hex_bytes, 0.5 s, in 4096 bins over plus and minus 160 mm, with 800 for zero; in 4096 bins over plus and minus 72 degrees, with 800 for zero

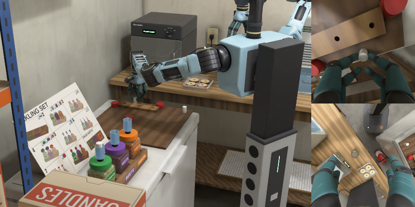R 440 547 2165, 0 100 0, -83 0 -56, 112, tips 19 -66 131, 19 66 131, -19 66 131, -19 -66 131. L -94 862 2093, 0 100 0, -76 0 65, 16, tips 19 16 131, 19 -16 131, -19 -10 129, -19 11 129. Base. Camera 905, 0 40 92, 100 0 0

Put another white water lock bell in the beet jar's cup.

800800800800800800000800800800800800800800800800800800800A4D5A63EE8017F475BFBB800800800800800800800800800800800800800800800
